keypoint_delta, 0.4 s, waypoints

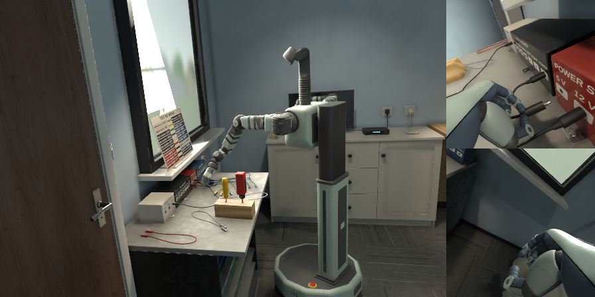R 388 546 2389, -9 99 -14, -83 0 55, 9, tips 15 24 90, 14 55 92, 5 37 62, -8 34 56. L -190 708 1892, -49 87 7, 15 0 99, 0, tips 13 -30 91, 16 -44 92, 6 -37 54, -8 -36 47. Base. Camera 739, -2 25 97, 100 8 0

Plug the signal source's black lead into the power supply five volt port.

R500500500500499499501499499t500500500i500500500m500500500r500500501 L486502497495495510497497510t502495498i501504498m500500501r500500500 B500500500
